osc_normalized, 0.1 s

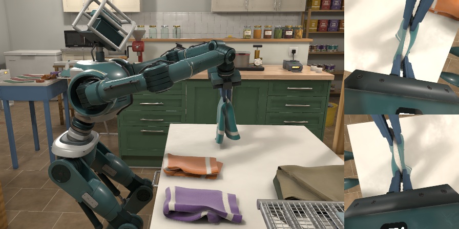R 574 -94 1012, 11 41 -91, 99 4 14, 7. L 572 -5 1015, 15 -31 -94, -99 -3 -15, 8. Base. Camera 412 -1368 1312, -5 96 -28, 100 5 0

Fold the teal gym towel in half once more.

[0.026, 0.033, 0.000, 0.000, 0.000, 0.000, 0.91, 0.028, 0.032, 0.001, 0.000, 0.000, 0.000, 0.90, -0.027, -0.034, -0.001]
